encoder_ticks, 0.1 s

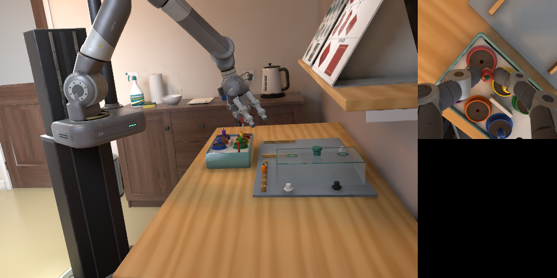R joints -37 26 23 111 -19 35 73, 359 485 143, 7 25 -97, 95 -31 -2, 13, tips 0 -20 175, 30 110 168, 0 17 178, -30 110 168. Torso joints 703. Base. Camera 1184 -564 422, -67 69 -26, 73 68 -9
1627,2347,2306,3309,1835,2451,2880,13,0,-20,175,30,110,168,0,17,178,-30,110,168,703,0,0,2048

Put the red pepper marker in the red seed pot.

1615,2372,2305,3311,1833,2423,2883,0,0,-18,175,30,110,168,0,12,176,-30,110,168,703,0,0,2048
